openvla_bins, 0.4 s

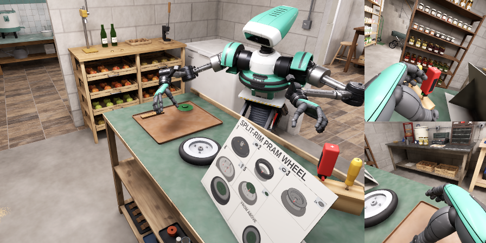R -67 -69 1318, 42 90 -10, -66 23 -71, 96, tips 15 -12 123, 21 106 124, 4 106 125, -13 107 122, -28 104 102. L 461 13 973, -48 76 -44, -74 -7 67, 67, tips 15 -6 125, 21 -88 126, 4 -89 125, -12 -89 122, -27 -91 109. Base. Camera 1523, 0 -88 -48

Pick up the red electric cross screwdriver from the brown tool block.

167 168 75 132 115 125 255 128 128 128 128 128 128 128 128 128 128 128 128 128 128 128 158 141 98 130 73 145 179 128 128 128 128 128 128 128 128 128 128 128 128 128 128 128 128 128 128
